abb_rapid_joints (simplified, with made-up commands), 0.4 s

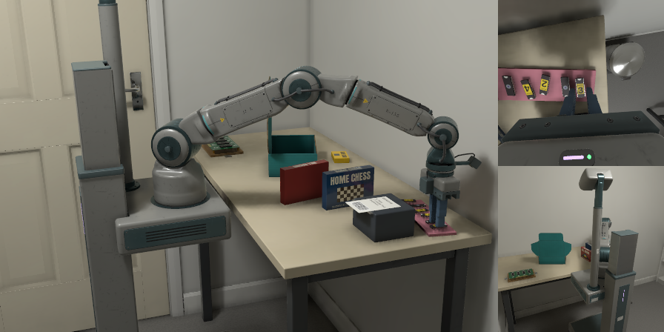R joints 32 60 -2 53 2 67 -29, 634 -374 32, 0 0 -100, -8 -100 0, 20. Torso joints 449. Base. Camera -221 -1582 635, 28 91 -30, 95 -30 -3
MoveAbsJ [32.1,59.9,-2.0,53.1,1.6,66.9,-29.3], v10, fine, tool0;
g_MoveTo 19.9;
Set_torso [449.3];
Set_base [0.0,0.0,0.0];

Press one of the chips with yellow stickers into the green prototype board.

MoveAbsJ [32.1,60.4,-2.0,53.1,1.6,66.4,-29.3], v20, fine, tool0;
Set_base [0.2,0.0,0.0];
